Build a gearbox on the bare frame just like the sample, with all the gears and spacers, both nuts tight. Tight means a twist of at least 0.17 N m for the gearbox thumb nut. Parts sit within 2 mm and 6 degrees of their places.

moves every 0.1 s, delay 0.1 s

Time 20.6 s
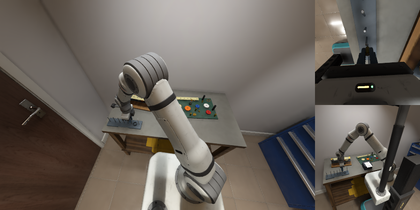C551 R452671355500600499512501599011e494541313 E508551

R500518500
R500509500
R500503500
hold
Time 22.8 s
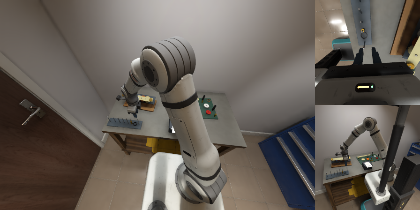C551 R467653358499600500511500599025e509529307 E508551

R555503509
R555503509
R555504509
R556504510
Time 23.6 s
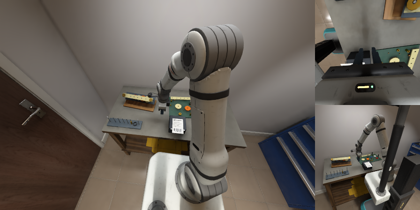C551 R514656366499600500512500599025e530525310 E508551

R555504510
R555504510500501499500
R555504510
R555504510
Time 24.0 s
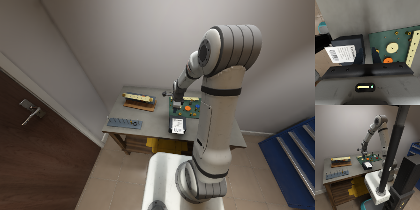C551 R537658370499600500512500599025e541526313 E508551

R555504510
R554507510
R550513509
R539518507
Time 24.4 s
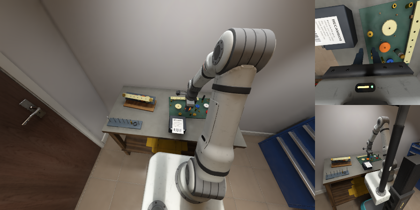C551 R560660374499600499512501599025e552528317 E508551

R522520504
R509518502
R502512501
R500507501
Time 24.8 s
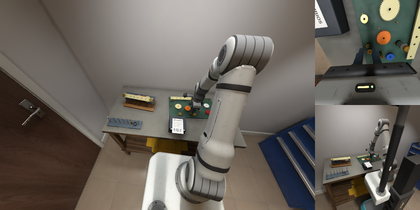C551 R571667376500600499512501599025e558534323 E508551

hold
R500502500
hold
hold
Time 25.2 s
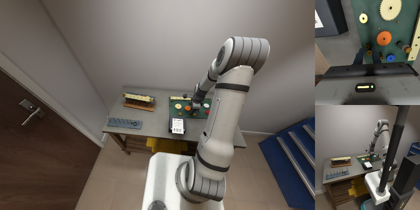C551 R571669376500600500512500599025e559535324 E508551

hold
R500506500
R500513500
R500520500
R500523500
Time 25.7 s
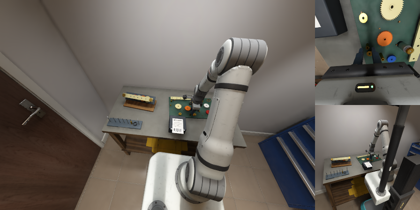C551 R571672376500600500512500599025e559536326 E508551

R500518500
R500511500
R499504499
hold
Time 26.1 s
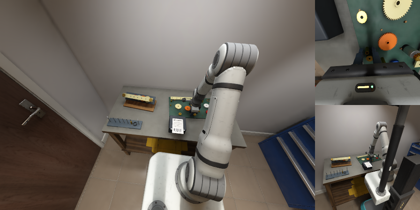C551 R571680376500600500512500599025e560541331 E508551

hold
hold
R500500500501500500475
hold
R500499500500500500500
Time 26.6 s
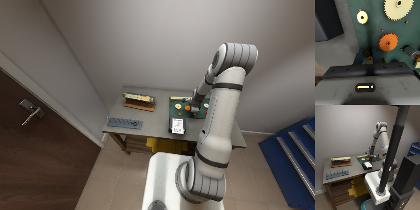C551 R571680376500600500512500599025e560541331 E508551

hold
R500500500
hold
R500498500
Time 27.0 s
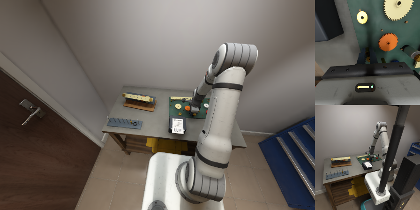C551 R571680376500600500512500599011e560541331 E508551

R500494500
R500486500
R500475499
R491467498
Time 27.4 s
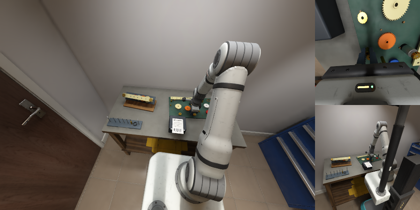C551 R571676376500600500512500599011e560539329 E508551

R475465496
R460470494
R451479492
R447488491
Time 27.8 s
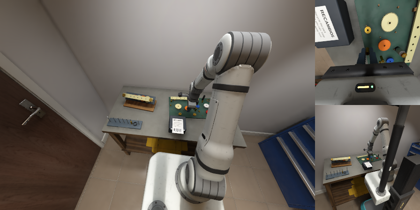C551 R559663374501600500513500599011e553530320 E508551

R445493491
R444495491
R444495491
R445495492
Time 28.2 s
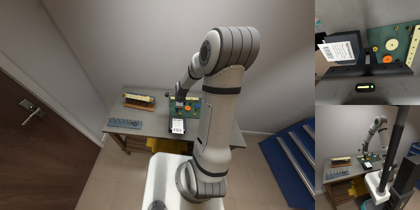C551 R536660370501600500513500599011e541527315 E508551

R445495492
R444495492500499501500
R444495491
R444495491
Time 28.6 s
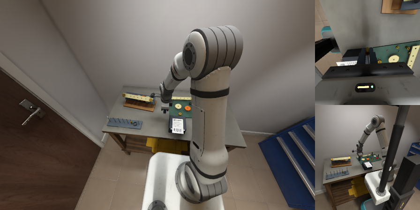C551 R513657367500600500512500599011e530526312 E508551

R445495492
R444495492
R444496492
R444496492
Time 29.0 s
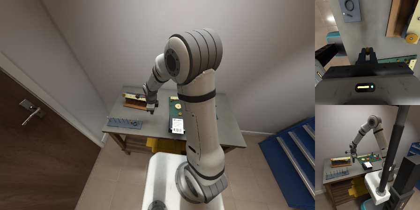C551 R489655363500600500512500599011e520527309 E508551

R445495492
R445495491500499500500
R445495491
R445498492
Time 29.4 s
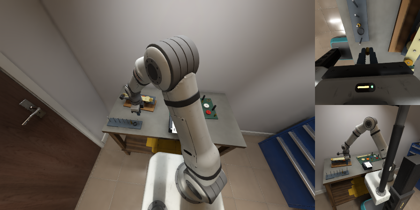C551 R466653359501600500511500599011e509530308 E508551

R448502492
R458508494
R473514496
R487515498
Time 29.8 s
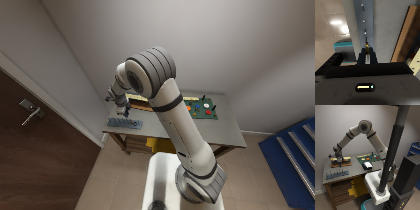C551 R447655356501600500511500599011e498535307 E508551

R495511499
R499506500
R501503500
R501502500
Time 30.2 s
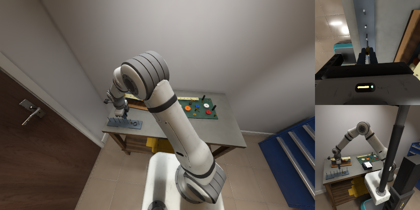C551 R444659356500600500511500599011e495538309 E508551

hold
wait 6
R499501500
R499502500
R500504500
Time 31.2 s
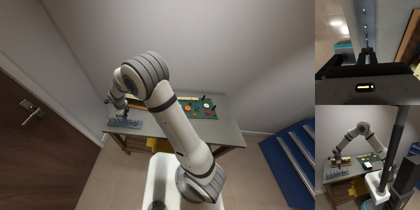C551 R444660356500600500511500599011e494539309 E508551

R500504500
R500504500
R500504500
R500503500
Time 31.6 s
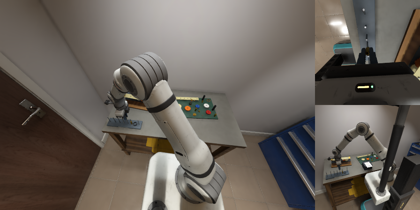C551 R444662356500600500511500599011e494539310 E508551

hold
hold
R500506500
R500514500
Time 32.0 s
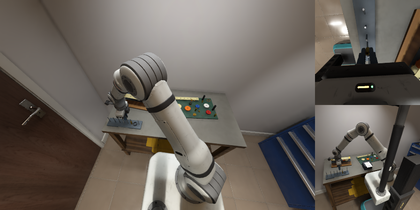C551 R444663356500600500511500599011e493540310 E508551

R500523500
R500528500
R500529500
R500527500
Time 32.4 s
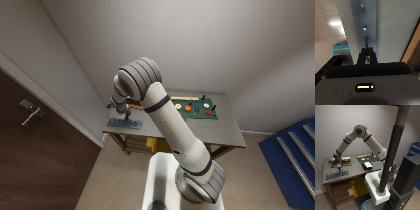C551 R444673356500600500511500599011e490544313 E508551

R500518500
R500510500
hold
hold
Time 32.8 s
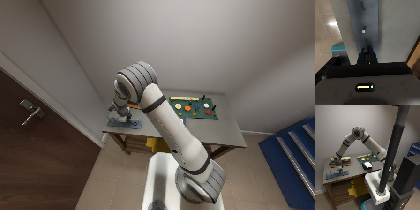C551 R444679356500600500511500599011e487549316 E508551

R500503500500500500514
hold
hold
hold
R500498500
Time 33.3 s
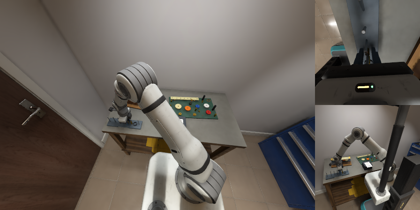C551 R444680356500600500511500599025e487549316 E508551

R500492500
R500485500
R500471499
R500458500
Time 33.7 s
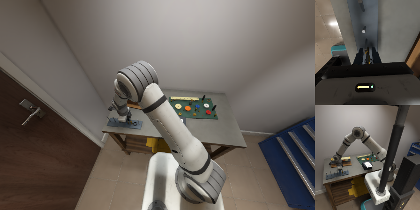C551 R444677356500600500511500599025e488547315 E508551

R500448500
R501445501
R506446504499497500500
R514451509499494500500
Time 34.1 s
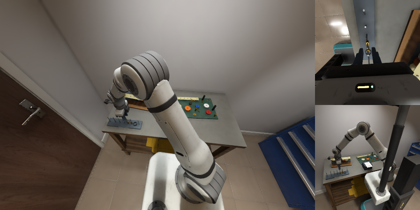C551 R444657356500600501511499599025e496537308 E508551

R529467518500490500500
R540483526500485500500
R547497529500482499500
R547503530500481499500
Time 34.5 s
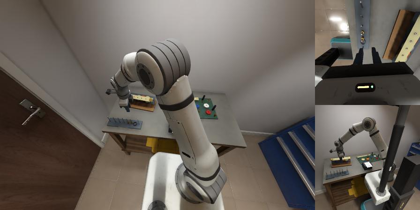C551 R455642363499600500496500600025e506530306 E508551

R546505529500481500500
R545506528500481500500
R544506527500480500500
R542506527500480499500
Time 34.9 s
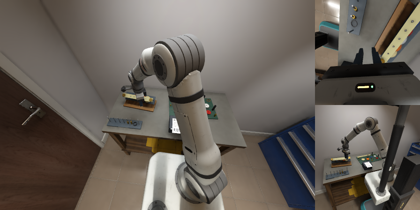C551 R475644375499600500469500595025e514530312 E508551

R541506527501481499500
R542506526501481500500
R542505526501481500500
R542505527500481500500
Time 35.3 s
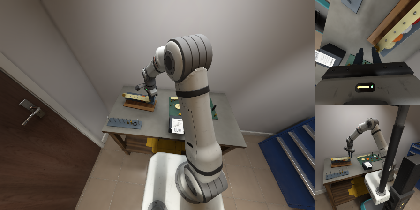C551 R493646386500600500444500583025e521532318 E508551

R542506527500480500500
R544506528500480500500
R546506528501481499500
R547507529501481499500
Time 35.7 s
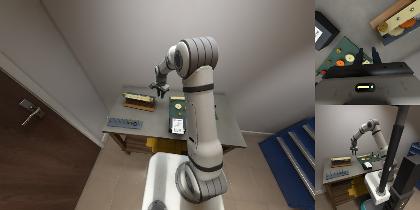C551 R511649398499600499423500563025e529535325 E508551

R546511529500481500500
R543517528500483500500
R531530520501488500500
R517541510501493500500
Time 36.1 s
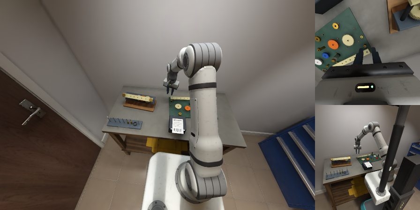C551 R530653410500600499409500541025e537542334 E508551

R506539504
R502530501
R500518500
R500510499
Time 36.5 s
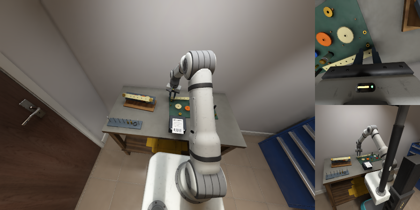C551 R534669413500600500406500535025e539551342 E508551

R500505500
hold
hold
hold
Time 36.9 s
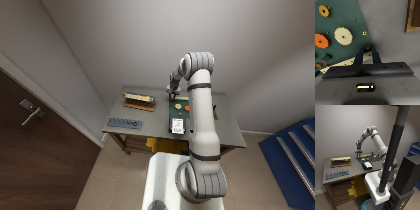C551 R534672413500600500406500535025e539552343 E508551

R499506500
R499512501
R499518501
R499520501
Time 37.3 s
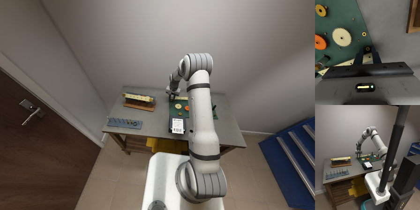C551 R534675413500600500406500535025e539554344 E508551

R500516500
R500509500
R500504499
hold
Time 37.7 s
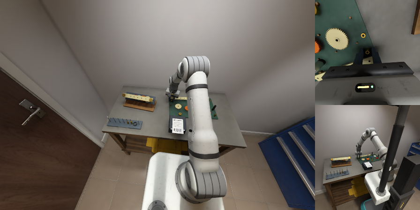C551 R534681413500600500406500535025e539558347 E508551

R500500500
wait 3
R500500500500500500475
hold
hold
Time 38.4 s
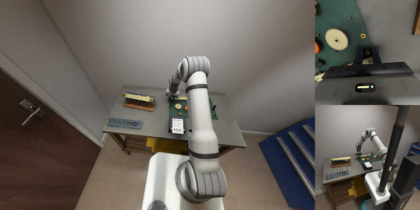C551 R534681413500600500406500535025e539558347 E508551

hold
hold
hold
R500497499
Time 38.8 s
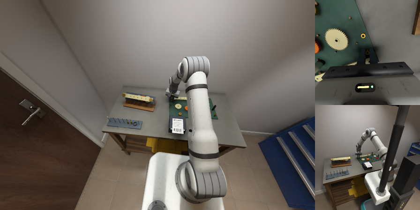C551 R534681413500600500406500535010e538558347 E508551

R500494499
R500485500
R500475500
R500462500
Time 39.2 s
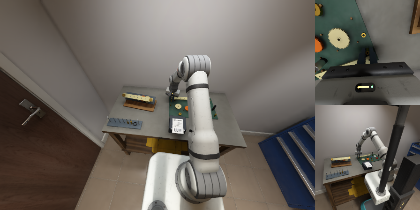C551 R534677413500600500406500535010e539556345 E508551

R500451500
R500444500
R500443500
R491450495499503500500
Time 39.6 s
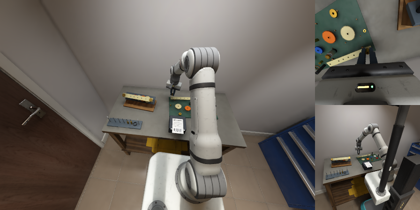C551 R534656413500600501406499535010e539546338 E508551

R475462486499508500500
R461476478499513499500
R454489473500516499500
R452499472500518500500
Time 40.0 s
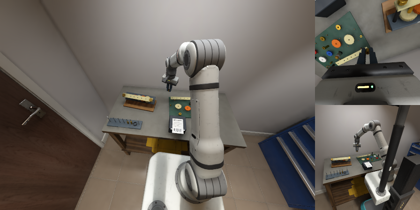C551 R523642407501600500412500547010e535537329 E508551

R452504472500518501500
R452505472500519501500
R453505472500519500500
R454504473499519500500
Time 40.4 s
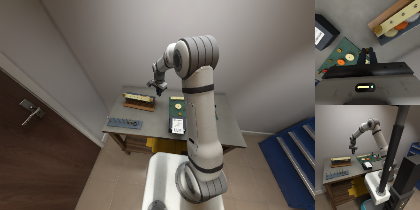C551 R502644395500600501428500569010e527533322 E508551

R455504474499519501500
R455505474500519501500
R455505474500519500500
R455505474500519500500
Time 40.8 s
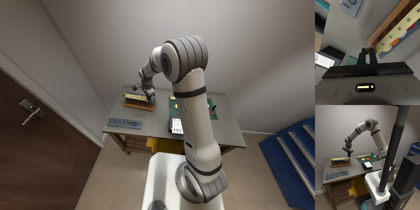C551 R483646384500600500450500586010e518532317 E508551

R455505474500519500500
R455505473500519500500
R453505473500519501500
R452505473500519501500
